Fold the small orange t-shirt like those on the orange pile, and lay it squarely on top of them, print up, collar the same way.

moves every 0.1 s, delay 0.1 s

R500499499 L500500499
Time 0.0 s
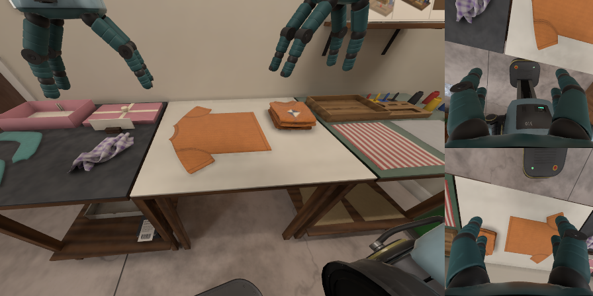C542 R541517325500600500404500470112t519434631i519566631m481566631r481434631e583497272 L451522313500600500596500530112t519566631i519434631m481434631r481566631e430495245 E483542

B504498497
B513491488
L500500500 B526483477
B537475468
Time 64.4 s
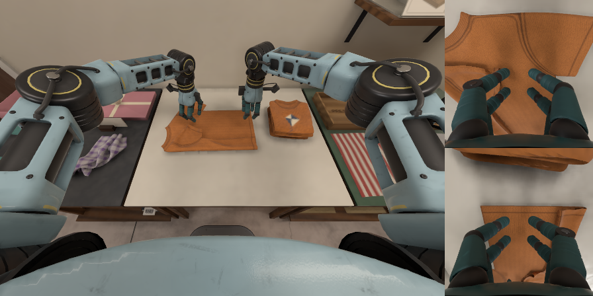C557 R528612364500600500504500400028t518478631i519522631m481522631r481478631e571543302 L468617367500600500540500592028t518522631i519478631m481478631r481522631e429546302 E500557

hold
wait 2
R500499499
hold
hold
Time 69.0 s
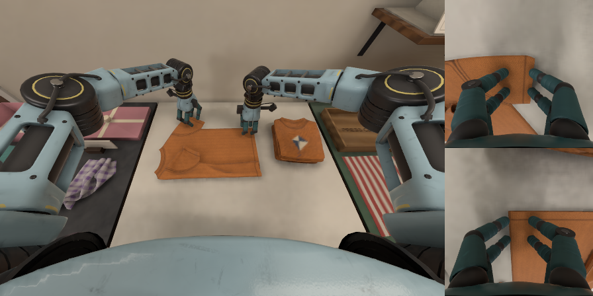C557 R527624352500600500504500400028t518478631i519522631m481522631r481478631e578546300 L465625366500600500549500587031t518523631i519476631m481477631r481523631e427550302 E500557

hold
R500503499
Li500501500
Ri500501500
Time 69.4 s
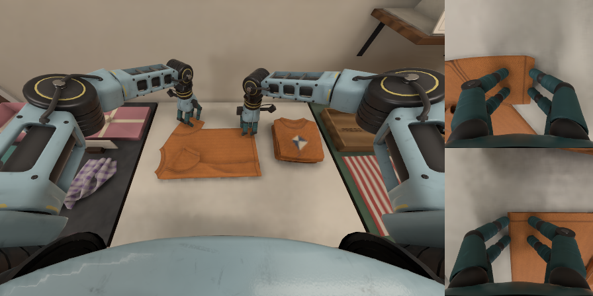C557 R527625353500600500504500400028t518478631i519522631m481522631r481478631e578546301 L465625367500600500549500587031t518523631i519476631m481477631r481523631e427550303 E500557

Rm500501501
Lt500501500
R500502499t500505500i500496500m500496500r500505500 L499503498t500495500i500505500m500505500r500496500
R500502498 L499502497
R500502497t500505500m500496500r500505500 L498502496i500505500r500496500
R500502496t500505500i500496500m500496500r500505500 L498502496t500495500i500505500m500505500r500496500
R500502496t500505500m500496501r500505500 L498502496t500495500i500505500r500496500
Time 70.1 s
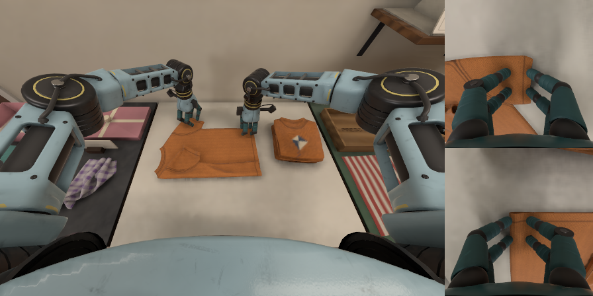C557 R527625352500600500504500400019t518483631i519519630m481518631r481482631e578546301 L464625366500600500549500587022t518519631i519481631m481481631r481520631e426550302 E500557

R500502496t500505500i500497501r500505500 L498502496t500495500i500505500m500504500r500496500
R500502496t500505500i500497501m500496501r500505500 L497502495t500495500i500505500m500504500r500496500
R500502496t500505500i500497501m500496500r500505500 L497502495t500495500i500505500m500504500r500496500
R500502496t500505500i500496500m500495500r500505500 L497502495t500495500i500504500m500504500r500496500
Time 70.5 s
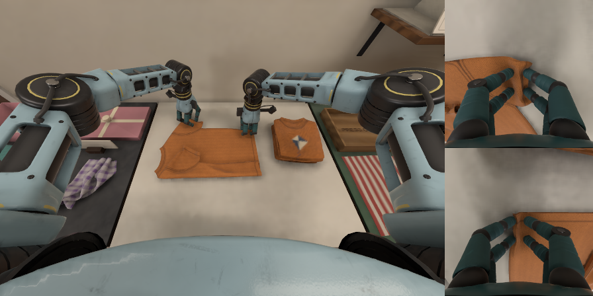C557 R527625351500600500504500400009t518489631i519514631m481514631r481488631e579546301 L464625365500600500549500587010t518512631i519486631m481486631r481515631e425549302 E500557

R500502496t500505500i500496500m500495500r500505500 L498502496t500496500i500504500m500504500r500496500
R500502496t500505500i500496500r500505500 L498502496t500496500i500504500m500504500r500496500
Rt500506500i500496500m500496500r500505500 Lt500496500i500504500
Rt500507499i500495500m500495500r500506499 L499502498t500495500i500504500m500504500r500501500
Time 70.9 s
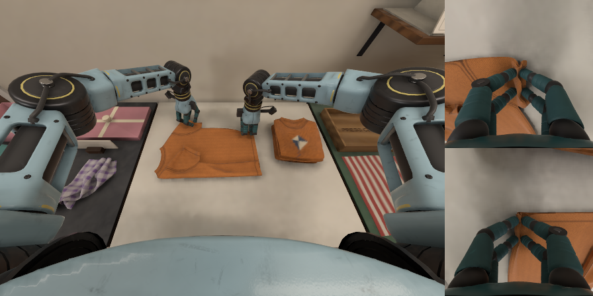C557 R527625350500600500504500400002t518493632i519511631m481510631r481492632e580546300 L463625364500600500549500587001t518508631i519490631m481490631r481511631e423549302 E500557

Rt500502499r500507499 Lt500497500i500505500
Ri500499499m500494499r500505499 Lt500500499m500504500
Rt500511495i500488495m500489495r500513494 Lt500500499i500501499m500505500
Rt500524487i500471483m500471482r500530480 Lm500505500
Rt500533477i500458467m500459465r500542463 Lm500505500
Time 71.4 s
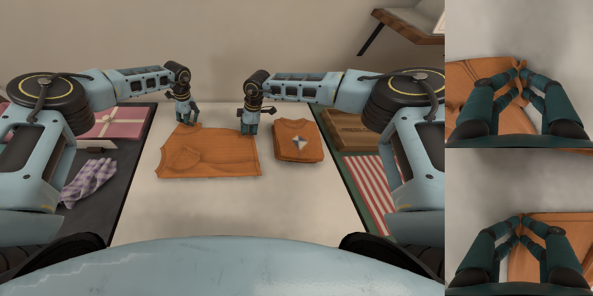C557 R527625350500600500504500400000t518495632i519511631m481509632r481493632e580546300 L463625364500600500549500587001t518508631i519491631m481495631r481514631e423549302 E500557

Rt500535474i500455462m500456461r500545458 Li500501500
Ri500456462 Lt500487494i500519491m500518490r500481492
Lt500476485i500535476m500533474r500465477
Lt500469477i500543462m500541460r500455464
hold
L500501499
R501501499 L500499498500499500500
R501499499 L500496497500498500500
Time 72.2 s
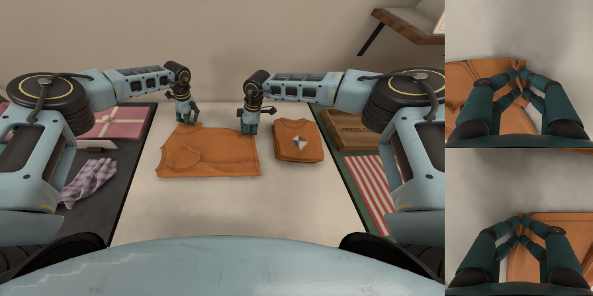C557 R527625350500600500504500400000t518495632i519510631m481508631r481494632e580546300 L463625364500600500549500587000t519507631i519493630m481497631r481513631e423549301 E500557

R501498498 L500493496500498500500
R500496498 L500491495500497500500
R500495497 L500489494500497500500
R500494497 L500488493500497500500
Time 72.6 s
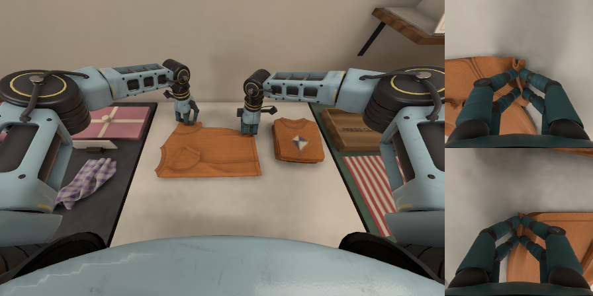C557 R527624349500600500504500400000t518495632i519510631m481508631r481494632e580545300 L463622362500600500546500589000t519507631i519493630m481497631r481513631e421547300 E500557

R500493497 L500488492500497500500
R500493496 L500488491500496500500
R500493496 L500489491500496500500
R501493495 L500489490500495500500
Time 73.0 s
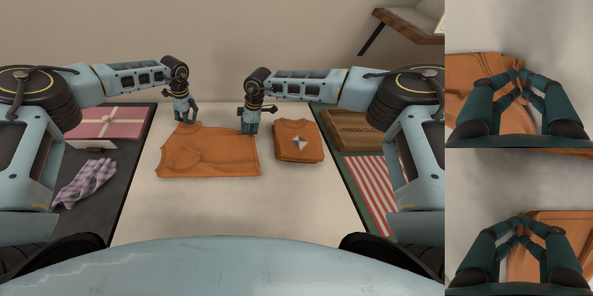C557 R527622348500600500504500400000t518495632i519510631m481508631r481494632e581544299 L463619360500600501543499590000t519507631i519493630m481497631r481513631e419544299 E500557

R501493495501500500500 L500490488500495500500
R500494494502500500500 L500490486500494500500
R500494492503500500500 L501491484501493499500
R500494491504500500500 L501492482501493499500
